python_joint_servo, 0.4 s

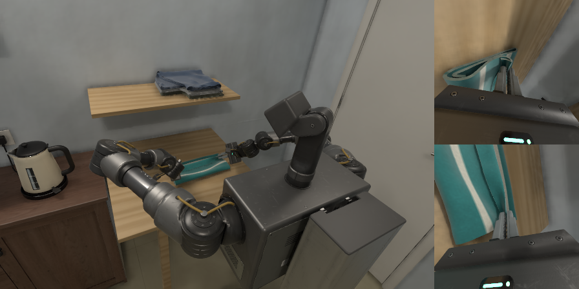R joints 81 37 -102 101 -23 -33 -149, 670 -131 853, 70 39 -60, 64 2 76, 4. L joints 96 29 -123 105 -24 -42 53, 660 146 854, 74 -23 -63, 65 1 76, 5. Torso joints 659. Base. Camera -255 422 1623, 73 -41 -54, -45 -89 7
right.servo_j([1.421, 0.641, -1.774, 1.760, -0.393, -0.578, -2.607])
right.gripper.move(0.004)
left.servo_j([1.678, 0.514, -2.141, 1.837, -0.425, -0.739, 0.928])
left.gripper.move(0.005)
torso.move(0.659)
base.move(0.000, 0.000, 0.000)

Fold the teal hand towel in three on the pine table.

right.servo_j([1.433, 0.635, -1.767, 1.745, -0.411, -0.563, -2.597])
right.gripper.move(0.028)
left.servo_j([1.699, 0.504, -2.152, 1.822, -0.430, -0.716, 0.944])
left.gripper.move(0.028)
torso.move(0.660)
